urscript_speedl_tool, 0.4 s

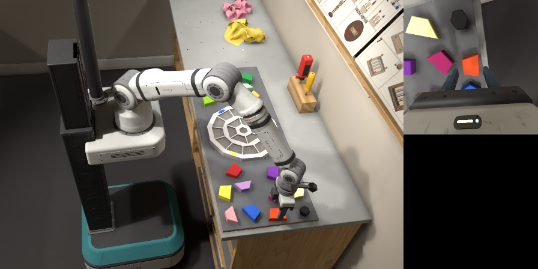R 356 1244 791, 0 100 0, 3 0 -100, 58. Base. Camera 1311, 4 74 68, 100 -6 0

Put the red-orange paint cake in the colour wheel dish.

speedl(in_tool([0.002, 0.002, 0.051, 0.00, 0.00, 0.02]), a=5)
rq_move(119)
set_base([0.000, 0.000, 0.000])
